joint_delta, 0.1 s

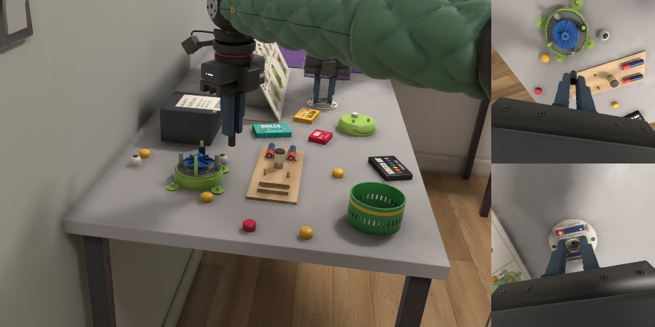R joints 84 78 -98 124 -100 78 -38, 590 -433 15, 0 0 -100, -100 9 0, 24. L joints 92 25 -96 89 92 -85 20, 836 7 116, -1 0 -100, -69 -72 0, 12. Torso joints 605. Camera 862 858 474, -6 -89 -45, -100 4 4

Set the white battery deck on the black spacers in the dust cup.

R500500500500501500500477 L501483501434503498450488
